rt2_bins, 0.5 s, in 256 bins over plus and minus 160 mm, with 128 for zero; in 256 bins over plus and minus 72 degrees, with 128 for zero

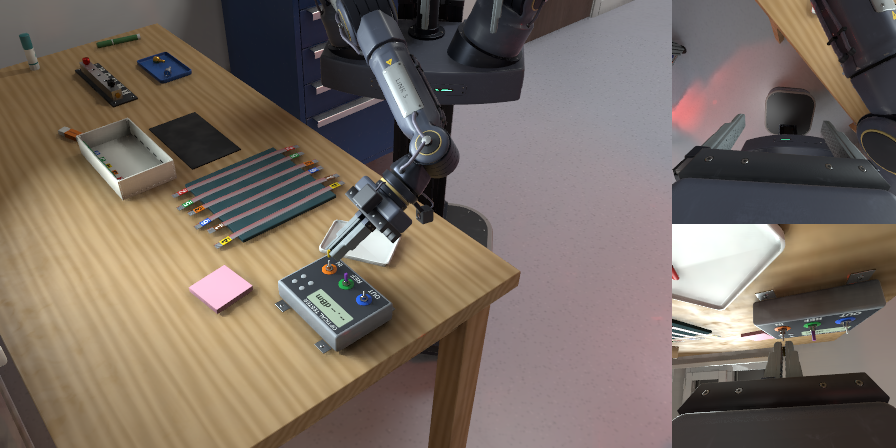R 740 -70 873, 52 -63 -57, 77 64 0, 4. L 368 85 1111, 0 0 -100, 0 -100 0, 110. Camera 1536 107 1597, -75 -17 -63, -20 98 -3

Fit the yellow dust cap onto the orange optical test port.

0 128 128 127 128 128 128 255 128 128 128 128 128 128 0
